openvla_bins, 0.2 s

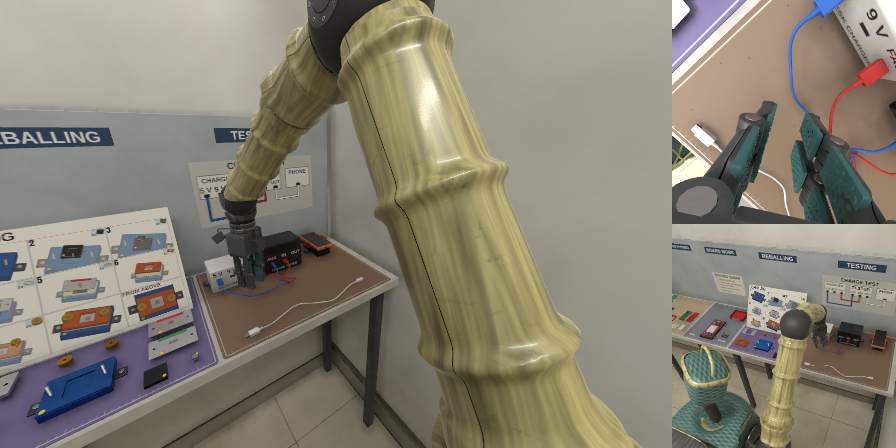R -239 152 690, 0 93 36, 32 -34 88, 27. Base. Camera 475, 0 -93 -36

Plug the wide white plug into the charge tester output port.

136 134 113 128 86 112 61 128 128 128
